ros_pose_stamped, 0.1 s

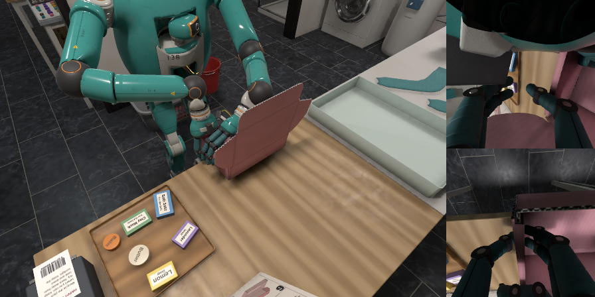R 525 -112 837, 26 3 -97, -5 100 2, 5, tips 0 -12 147, 12 11 148, -12 11 147. L 592 -147 901, 11 -79 -60, -3 60 -80, 20, tips 0 17 145, 12 -20 147, -12 -20 147. Base. Camera 1008 -363 1480, -56 35 -75, 54 84 -2
right_pose: {position: {x: 0.5250, y: -0.1123, z: 0.8369}, orientation: {x: -0.023, y: 0.991, z: 0.012, w: 0.131}}
right_gripper: {position: 0.0052}
right_thumb: {thumb_x: 0.0000, thumb_y: -0.0117, thumb_z: 0.1472}
right_index: {index_x: 0.0115, index_y: 0.0107, index_z: 0.1475}
right_middle: {middle_x: -0.0115, middle_y: 0.0105, middle_z: 0.1474}
left_pose: {position: {x: 0.5915, y: -0.1473, z: 0.9006}, orientation: {x: -0.040, y: 0.894, z: -0.443, w: 0.042}}
left_gripper: {position: 0.0201}
left_thumb: {thumb_x: 0.0000, thumb_y: 0.0174, thumb_z: 0.1451}
left_index: {index_x: 0.0115, index_y: -0.0200, index_z: 0.1469}
left_middle: {middle_x: -0.0115, middle_y: -0.0196, middle_z: 0.1467}
base: {forward: 0.0000, left: 0.0000, turn_left: 0.000}

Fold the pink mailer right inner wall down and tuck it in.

right_pose: {position: {x: 0.5260, y: -0.1149, z: 0.8358}, orientation: {x: -0.022, y: 0.991, z: 0.010, w: 0.130}}
right_gripper: {position: 0.0000}
right_thumb: {thumb_x: 0.0000, thumb_y: -0.0007, thumb_z: 0.1422}
right_index: {index_x: 0.0115, index_y: 0.0014, index_z: 0.1440}
right_middle: {middle_x: -0.0115, middle_y: 0.0012, middle_z: 0.1441}
left_pose: {position: {x: 0.5915, y: -0.1467, z: 0.8904}, orientation: {x: -0.041, y: 0.892, z: -0.447, w: 0.040}}
left_gripper: {position: 0.0330}
left_thumb: {thumb_x: 0.0000, thumb_y: 0.0300, thumb_z: 0.1469}
left_index: {index_x: 0.0115, index_y: -0.0201, index_z: 0.1468}
left_middle: {middle_x: -0.0115, middle_y: -0.0196, middle_z: 0.1466}
